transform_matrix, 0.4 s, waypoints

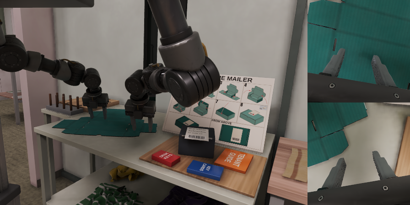R 455 -223 55, 37 -1 -93, -2 -100 0, 56. L 603 28 42, 37 3 -93, 11 -99 1, 55. Base. Camera -385 -404 350, 96 16 -22, 17 -99 3
right matrix: 0.928 -0.016 0.371 0.455 -0.014 -1.000 -0.008 -0.223 0.371 0.002 -0.929 0.055; gripper: 0.056
left matrix: 0.921 0.106 0.374 0.603 0.100 -0.994 0.034 0.028 0.375 0.006 -0.927 0.042; gripper: 0.055
base: 0.000 0.000 0.000

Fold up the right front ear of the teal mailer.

right matrix: 0.928 -0.016 0.371 0.455 -0.015 -1.000 -0.008 -0.224 0.371 0.002 -0.929 0.054
left matrix: 0.921 0.106 0.374 0.604 0.100 -0.994 0.034 0.027 0.375 0.006 -0.927 0.018
